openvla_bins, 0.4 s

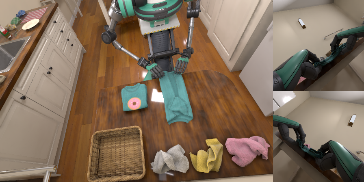R 186 -111 966, 61 79 -8, 11 -18 -98, 1, tips 16 44 120, 20 60 124, 4 61 123, -12 60 121, -28 62 109. L 288 -132 956, -30 95 6, 40 7 91, 0, tips 17 -46 119, 20 -61 125, 5 -59 124, -13 -59 122, -28 -60 109. Base. Camera 1556, -20 -54 -82

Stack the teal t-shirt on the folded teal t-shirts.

127 127 128 128 128 128 0 126 118 135 129 133 131 128 129 130 128 125 128 128 126 128 129 127 128 128 128 128 0 128 126 127 128 130 127 128 130 127 128 129 128 128 130 128 128 128 128
